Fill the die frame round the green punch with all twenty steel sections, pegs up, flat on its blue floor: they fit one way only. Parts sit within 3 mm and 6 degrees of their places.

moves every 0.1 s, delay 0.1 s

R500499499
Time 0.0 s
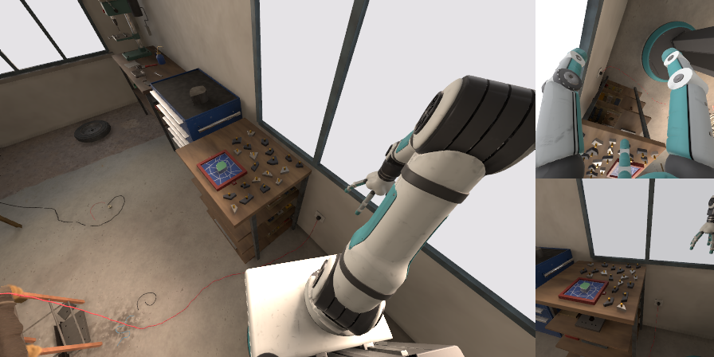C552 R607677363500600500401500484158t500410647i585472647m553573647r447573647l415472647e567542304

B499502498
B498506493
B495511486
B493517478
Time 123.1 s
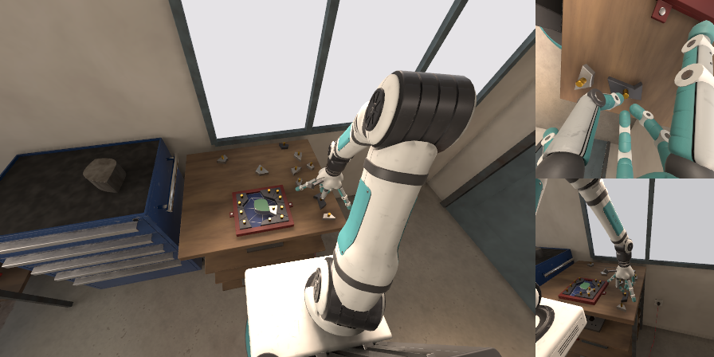C552 R565685375500600499542501591016t500484647i611464631m509513646r490513646l387463629e552543312

hold
hold
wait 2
R500500500
hold
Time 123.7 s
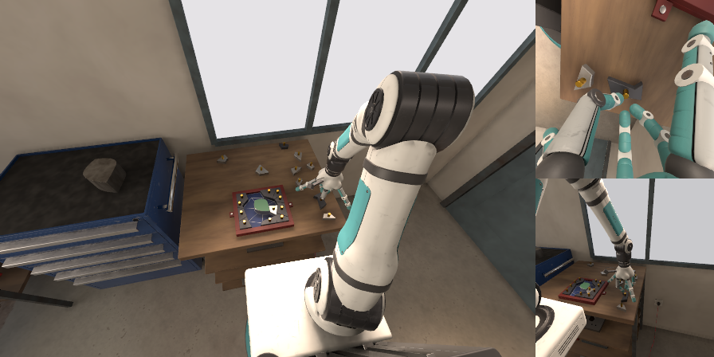C552 R565685375500600499542500591016t500484647i611464631m509513646r490513646l387463629e552543313

hold
R500499499
hold
R500500499t500498500m501502500r499501500
R500506499
R500512499501499500500
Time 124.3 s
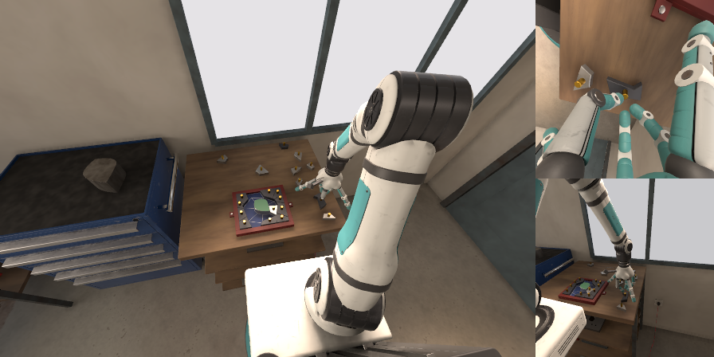C552 R564685375500600499542500591017t500483647i611464631m510513646r490514646l387463629e552543313

R501516499
R501516498
R500512499
R500507499
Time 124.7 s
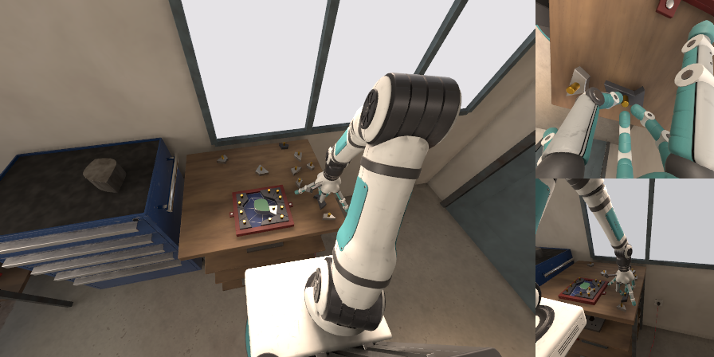C552 R564692375500600500541500591020t500482647i611464631m510514646r490514646l387463629e553546317

R500503499
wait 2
Rt500501500m500499500r501499500
Rt500505500m497496500r503496500
hold
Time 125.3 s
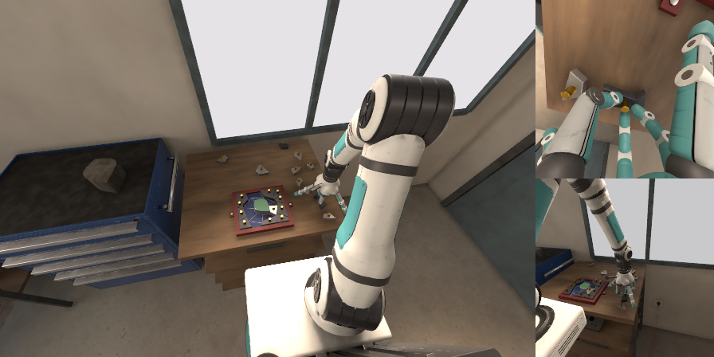C552 R564694375500600500541500591020t500482647i611464631m510514646r490514646l387463629e553547319

Rt500505500m497496500r503496500
Rt500505500m497496500r503496500
Rt500505500m497496500r503496500
Rt500503498i501500499m498498498r502498498
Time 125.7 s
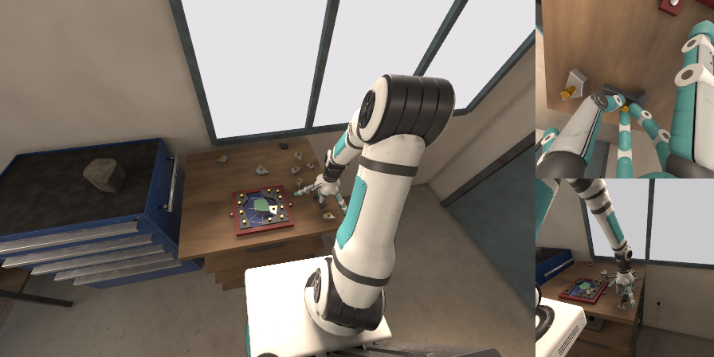C552 R564694375500600500541500591010t500487647i611464631m508511647r492510647l387463629e553547319

Rt500508494i499500501m495493494r505493494l504501503
Rt500514490i496501503m492489491r508489491l506502505
Rt500515490i494502505m491488491r509488491l506502505
Ri494502505l506502505
